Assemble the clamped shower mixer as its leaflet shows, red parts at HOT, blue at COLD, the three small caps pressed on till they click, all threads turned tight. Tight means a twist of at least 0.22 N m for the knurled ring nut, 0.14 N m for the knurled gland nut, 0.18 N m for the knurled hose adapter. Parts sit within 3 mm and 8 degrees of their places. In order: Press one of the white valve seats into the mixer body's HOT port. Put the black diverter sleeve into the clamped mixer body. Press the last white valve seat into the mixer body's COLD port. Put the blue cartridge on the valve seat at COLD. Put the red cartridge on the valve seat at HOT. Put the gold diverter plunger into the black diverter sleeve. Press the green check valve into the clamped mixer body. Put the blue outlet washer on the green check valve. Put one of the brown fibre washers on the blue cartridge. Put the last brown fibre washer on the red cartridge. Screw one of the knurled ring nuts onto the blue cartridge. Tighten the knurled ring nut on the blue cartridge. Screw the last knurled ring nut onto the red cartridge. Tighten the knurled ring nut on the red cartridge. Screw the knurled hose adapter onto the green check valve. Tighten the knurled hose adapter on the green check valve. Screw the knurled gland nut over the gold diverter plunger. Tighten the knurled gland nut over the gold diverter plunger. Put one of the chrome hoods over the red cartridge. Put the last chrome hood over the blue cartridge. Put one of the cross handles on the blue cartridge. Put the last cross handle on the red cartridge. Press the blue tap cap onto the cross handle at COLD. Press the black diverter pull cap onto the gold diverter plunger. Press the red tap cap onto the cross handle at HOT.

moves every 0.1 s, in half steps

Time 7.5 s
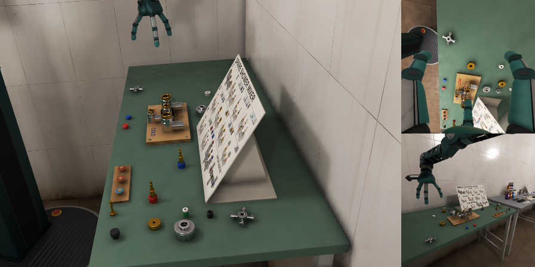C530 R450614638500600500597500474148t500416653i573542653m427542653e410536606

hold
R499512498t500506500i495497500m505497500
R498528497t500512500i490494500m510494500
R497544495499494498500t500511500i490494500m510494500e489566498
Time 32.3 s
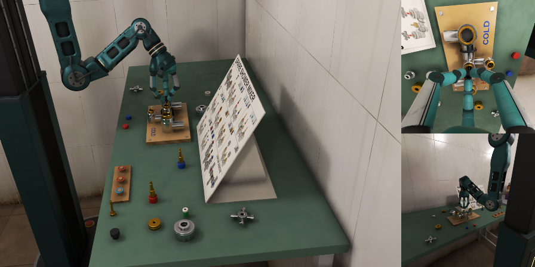C530 R464646567500600500412500547010t500487652i511506652m487507652e394618555

hold
hold
hold
hold
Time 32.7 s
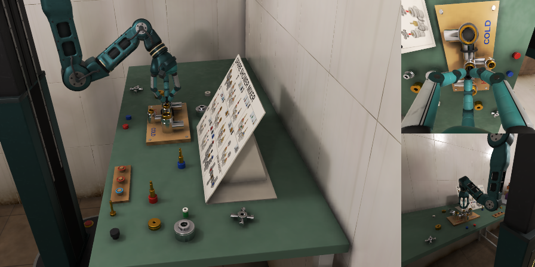C530 R465647567500600500412500547010t500487652i511506652m487507652e394618555

R492500499499500498500
R490504497
R493506497499500498500i490493494m509493495
R500506500i490493494m509493495
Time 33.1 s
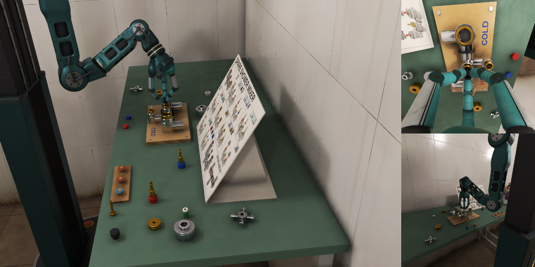C530 R464648567501600499412501547010t500487652i511506652m487507652e392618554

R500508500i490493494m509493495
R498512501i490493494m509493495
R498514501i490493494m509493495
R500512500i490493494m509493495
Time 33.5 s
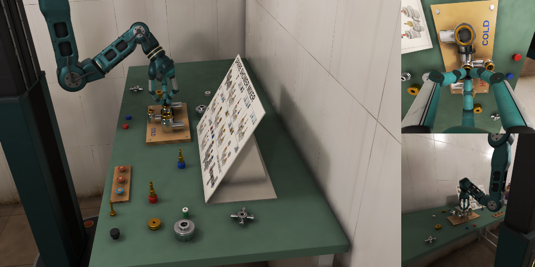C530 R464650567501600499412501547010t500487652i511506652m487507652e391618554

R500510500i490493494m509493495
R500508500i490493494m509493495
R500506500i490493494m509493495
Ri490493494m509493495
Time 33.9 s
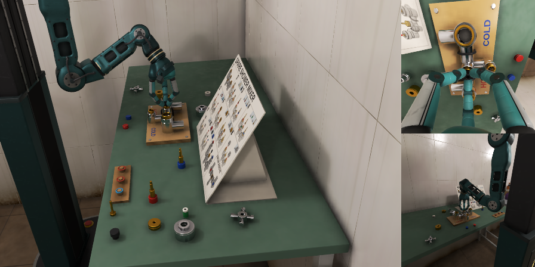C530 R464652567501600499412501547010t500487652i511506652m487508652e390618553

Ri490493494m509493495
Ri490493494m509493495
Ri490493494m509493495
Ri490493494m509493495
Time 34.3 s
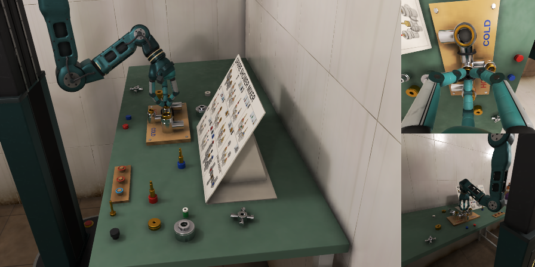C530 R464652567501600499412501547010t500487652i511506652m487508652e390618553

R497500500i490493494m509493495
Ri490493494m509493494
Ri490493494m509493494
Ri491493494m509493495
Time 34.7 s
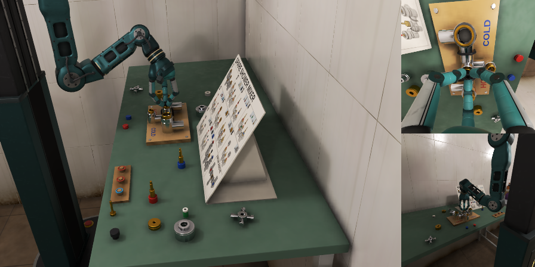C530 R464652567501600499412501547010t500487652i511506652m487507652e390618553

Ri491493494m509493495
Ri491493494m509493495
R500498500i491493494m509492495
R500492500i491493494m509492495
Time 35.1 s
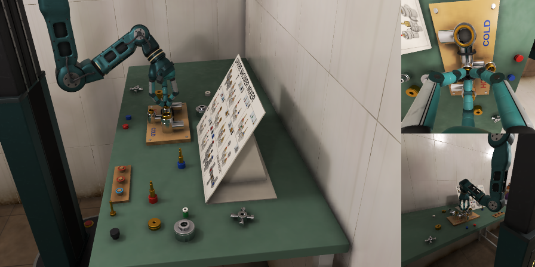C530 R464652567501600499412501547011t500487652i511506652m487508652e390618553

R501488502501500502500t500507497i492494496m507493496
R504486502i492494496m507493496
R506484501i492494496m507493496
R503482500i492493495m507493496
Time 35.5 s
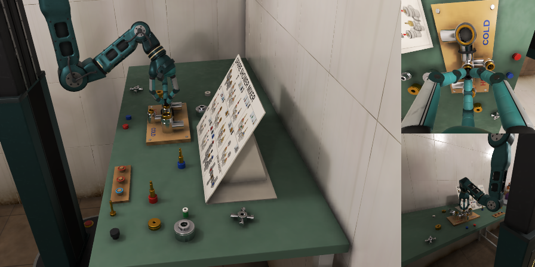C530 R464649567500600500412500547011t500487652i511506653m487508652e392618554

R503484500i492493495m507493496
Ri492493495m507493496
Ri492494495m507493496
Ri492494495m507493496
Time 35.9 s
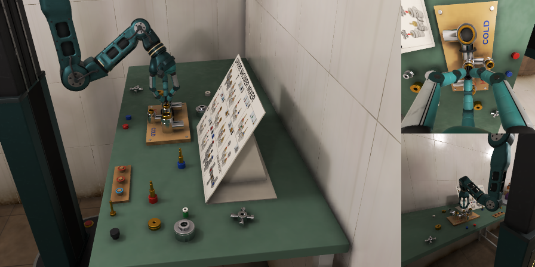C530 R464647567500600500412501547011t500487652i511506652m487508652e393618555

Ri492494495m507493496
R500502500501500502500i492494495m507493496
R499506498501500504500i492494496m507493496
R498510497i492494496m507493496
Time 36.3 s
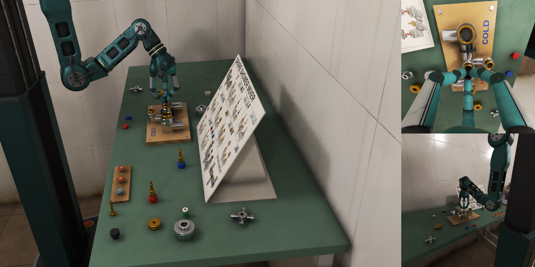C530 R464647567499600500412499547011t500487652i511506652m487508652e394618555

R499516498i492494496m507493496
R499516498i492493495m507493496
R500512500i492493495m507493496
R500510500i492493495m507493496
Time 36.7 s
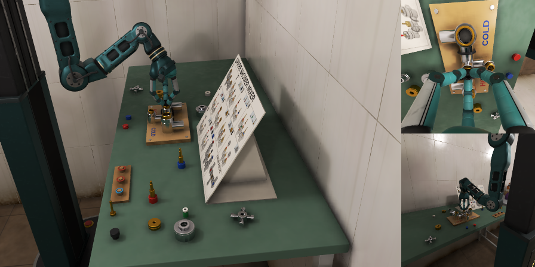C530 R464650567498600500412499547011t500487652i511506653m487508652e393618554

R500510500i492494495m507493496
R500508500i492494495m507493496
Ri492494495m507493496
Ri492494495m507493496
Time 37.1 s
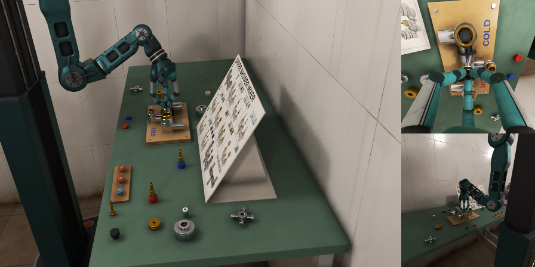C530 R464652567498600500412499547011t500487652i511506652m487508652e392618554

Ri492494495m507493496
Ri492494495m507493496
Rt500503499i496497498m504496498
R500498500t500499500i500500501m501500500
Ri501500500m499500500
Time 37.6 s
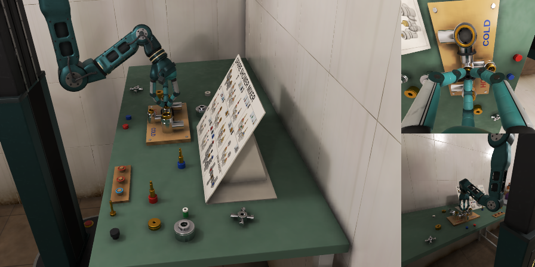C530 R464652567498600500412499547013t500485652i512507653m486508652e392618554

Rt500499500i501501500m498501500
Rt500498500i502501499m498501500
Rt500497500m497501500
Rt500496500i503502500m497502500
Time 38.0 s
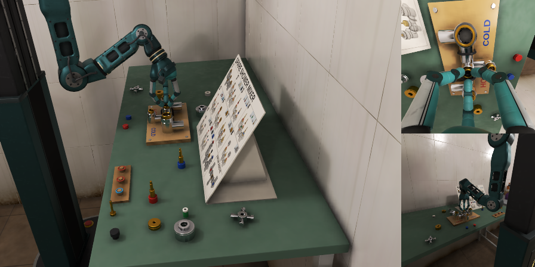C530 R464652567498600500412499547017t500483652i513508653m484509652e392618554

Ri504502500m499501500
Rt500498500
hold
hold
hold
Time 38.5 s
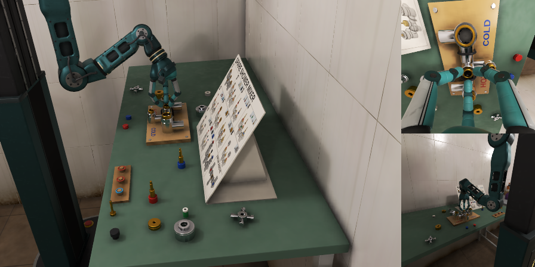C530 R464652567498600500412499547023t500480652i517510653m483510652e392618554

R506488513500496500500t500494500i505503500m495503500
R517480527500490500500t500493500i506504500m494504500
R534486552500484500500
R547500577500478500500
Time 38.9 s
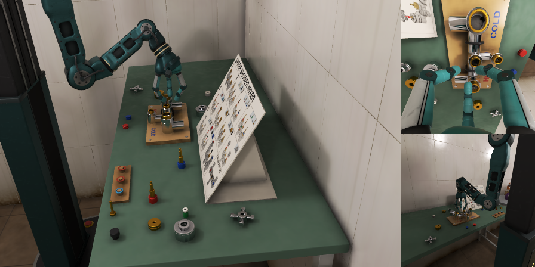C530 R469649575499600500408499539035t500474652i523513653m477513652e397618556

R558512596500474500500
R564520604502474499500
R566524607502478499500
R566524607502480499500
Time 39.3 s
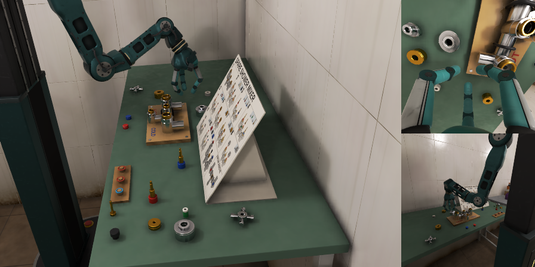C530 R483654597498600499402499522037t500473652i523513653m477513652e412615566

R566524607502482499500
R565524606503484498500
R562522598503486498500
R554518587503488498500
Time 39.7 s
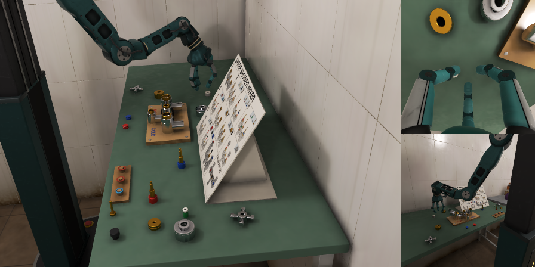C530 R497659619499600499401499510037t500473652i523513653m477513652e426607580

R541514564503492498500
R527510542500496497500
R514504520500498497500
R505500507
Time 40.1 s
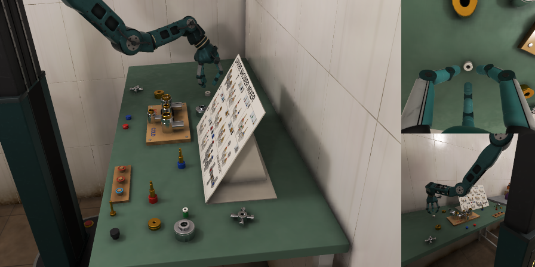C530 R502660627500600499400500507037t500473652i523513653m477513652e433601587

hold
hold
hold
hold
R500516500
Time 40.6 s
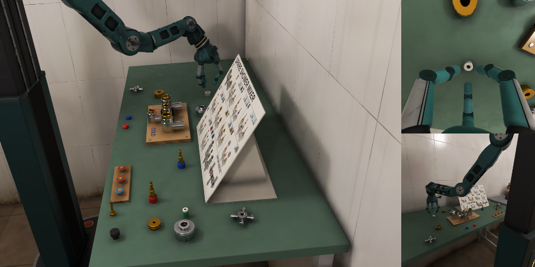C530 R502660628500600500400500507037t500473652i523513653m477513652e433601587

R499530498
R499536498
R500538500
R500530500
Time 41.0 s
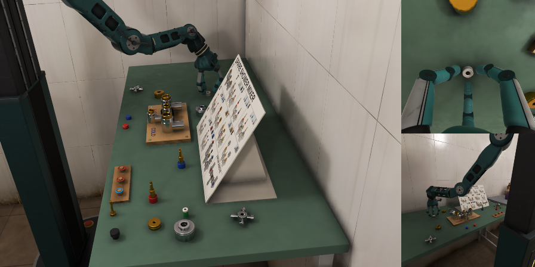C530 R501669627500600500400500507037t500473652i523513653m477513652e433601587

R500520500
R500510500
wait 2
Rt500503500i497498500m502499500
Rt500505500i495497500m504498500
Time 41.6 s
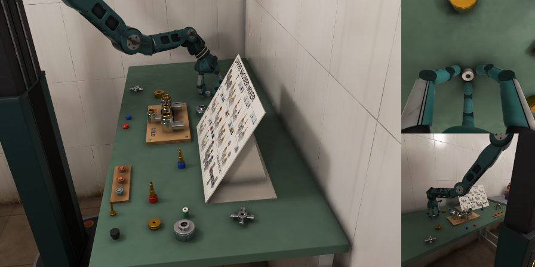C530 R502670627500600500400500507037t500473652i523513653m477513652e434600588

Rt500505500
Rt500505500i495497500m504498500
Rt500505500i495497500m504498500
Rt500505500i495497500m504498500
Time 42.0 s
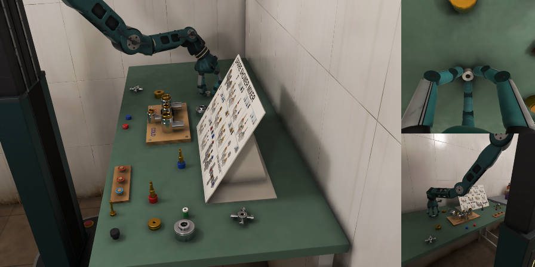C530 R501670627500600500400500507024t500480652i517510653m481511652e434600588

Rt500505500i495497500m504497500
Rt500501499i498499499m501499499
Rt500504498i494497497m505497497
Rt500507496i490494494m509495495
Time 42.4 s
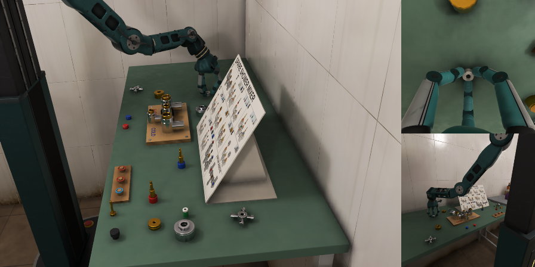C530 R501670627500600500400500507020t500482652i515509653m483510652e434600588

R500498500t500509496i488493493m511494494
R500484497
R496470491m510494495
R486464470501504502500
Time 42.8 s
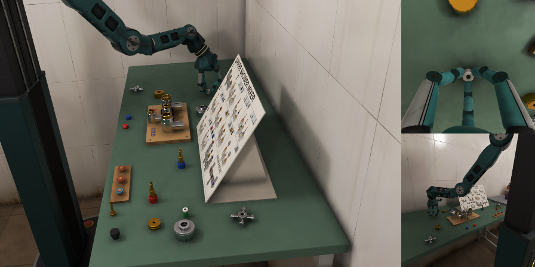C530 R501667627500600500400500507018t500483652i514508652m484509652e433602587

R476466449500508500500
R466470424500512500500
R458474402500514500500
R454474393500518500500
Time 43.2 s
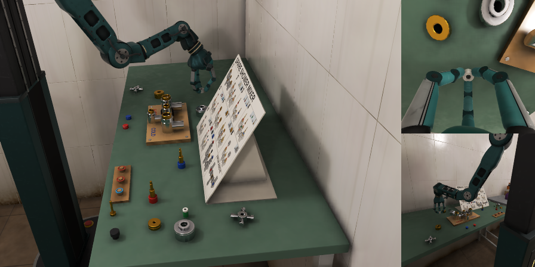C530 R494660611501600501401501515018t500483652i514508652m484509652e423610576

R451474390498520501500
R450476391500522503500
R450476391500524503500
R451474390498526501500
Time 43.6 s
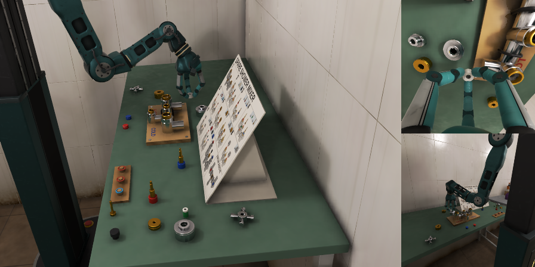C530 R484655588500600501405500531018t500483652i514508652m484509652e411616564

R451474390498528501500
R451476390498532501500
R451478390497534502500
R455482399497534502500
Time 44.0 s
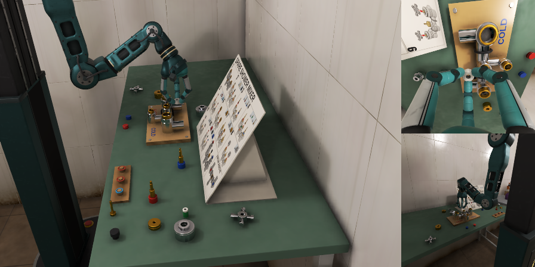C530 R473649564501600501414500552018t500483652i514508652m484509652e400618556

R463488413498532501500
R473494434498526501500
R480498455498518501500
R490500475498510501500
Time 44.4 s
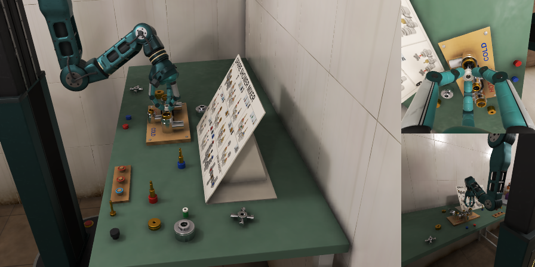C530 R467647550500600501426499567018t500483652i514508652m484509652e394618555

hold
hold
hold
hold
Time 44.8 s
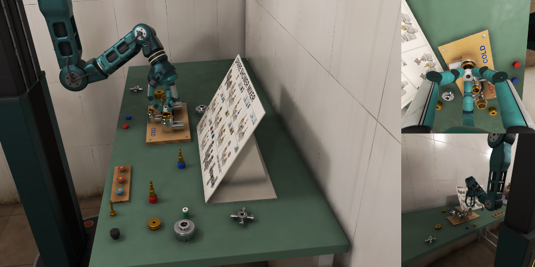C530 R466647549500600501427500568018t500483652i514508652m484509652e394618555

hold
R500504500497500500500
R500508500496500501500
R497512500
R499514498
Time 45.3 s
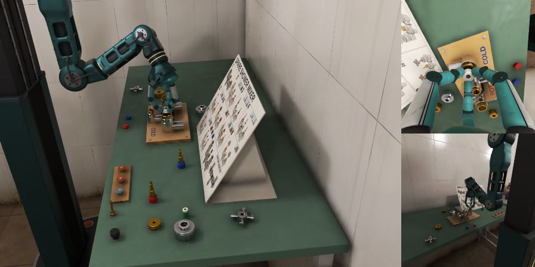C530 R466649549500600499427501568018t500483652i514508652m484509652e393618555

R500514500
R500512500
R500508500
Ri489493494m509494496
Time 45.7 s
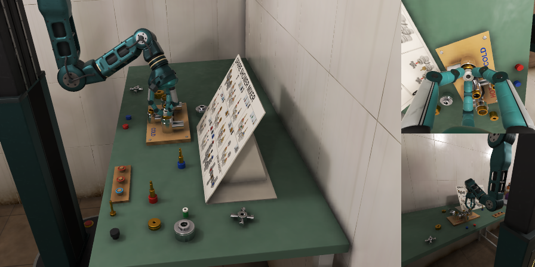C530 R466651548499600499427501568018t500483652i515508652m484509652e392618555

hold
hold
hold
Rt500506497i492495496m507496497
Rt500502499i497498499m502499499
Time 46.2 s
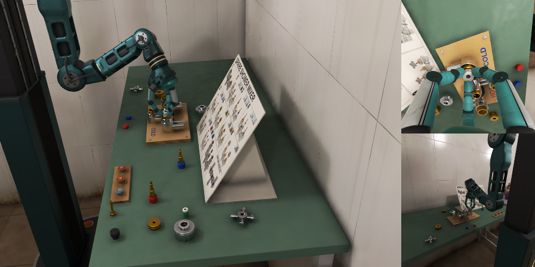C530 R466651548499600499427501568018t500483652i515508652m484509652e392618555

Rt500499500i501500500m499500500
R500498500t500499500m499501500
R500498500t500498500i501501500m499501500
Rt500498500i502501500m498501500
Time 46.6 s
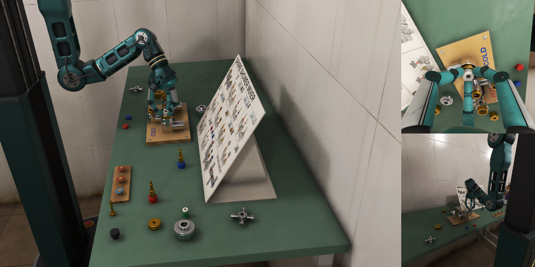C530 R466651549500600499427501568022t500481652i516509653m482510652e392618555

Rt500496500i504502500m497502500
Rt500496500i504502500
hold
Rt500498500i502501500
